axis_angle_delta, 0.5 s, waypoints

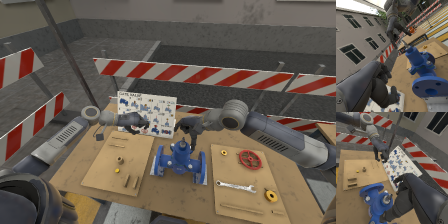R 428 0 1056, -17 17 -97, 70 71 0, 67, tips 15 -9 124, 15 102 124, 6 44 74, -10 40 66, -22 39 59. L 479 202 997, 17 -42 -89, -33 83 -45, 13, tips 18 -27 107, 17 -67 107, 6 -43 74, -10 -40 66, -22 -39 59. Base. Camera 114 14 1515, 70 12 -70, 17 -99 0

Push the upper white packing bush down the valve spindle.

right position: 0.0 0.0 -0.8; rotation: 0.00 0.03 1.00 4.5; gripper: 2.8; thumb: 0.0 2.6 -1.7; index: 0.1 -2.9 -1.6; middle: 0.0 0.0 0.0; ring: 0.0 0.1 0.0; little: 0.0 0.0 0.0
left position: 0.0 0.0 0.0; gripper: 1.4; thumb: 0.0 0.0 0.0; index: -0.1 -0.1 0.1; middle: 0.0 0.0 0.0; ring: 0.0 0.0 0.0; little: 0.0 0.0 0.0
base: 0.0 0.0 0.0
